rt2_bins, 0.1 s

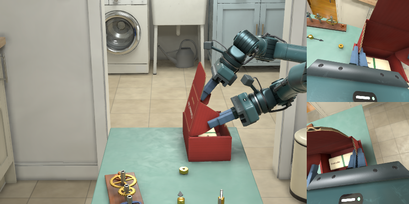R 544 -147 135, 61 -1 -80, -4 -100 -2, 3. L 531 24 116, 91 3 -41, 3 -100 1, 3. Base. Camera 673 1271 642, 2 -94 -35, -100 -1 -1

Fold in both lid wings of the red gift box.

0 125 129 125 129 114 125 244 127 127 124 126 114 132 244 128 128 128
